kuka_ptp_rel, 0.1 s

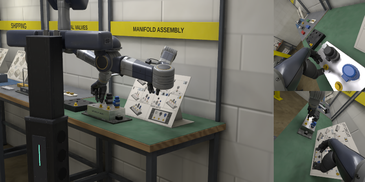R joints 94 82 -79 110 109 -75 -40, 374 -315 199, -1 0 -100, 59 81 0, 43, tips 15 18 124, 24 75 125, 6 76 125, -10 40 66, -22 39 59. L joints 2 98 -112 94 80 -100 146, 425 54 108, -6 4 -100, -56 -83 0, 21, tips 15 -29 124, 24 -65 125, 6 -65 126, -10 -40 64, -21 -39 59. Torso joints 663. Base. Camera -1443 -1138 571, 88 45 -18, 45 -89 0

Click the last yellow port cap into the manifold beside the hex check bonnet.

R: PTP_REL {A1 -0.04, A2 -0.02, A3 -0.06, A4 0.02, A5 -0.07, A6 0.05, A7 0.04}
R: GRIP(42.4)
L: PTP_REL {A1 2.68, A2 0.74, A3 -0.70, A4 0.07, A5 0.87, A6 0.60, A7 0.87}
L: GRIP(24.8)
L: SET_ring({ring_x 0.0, ring_y 0.1, ring_z 1.3})
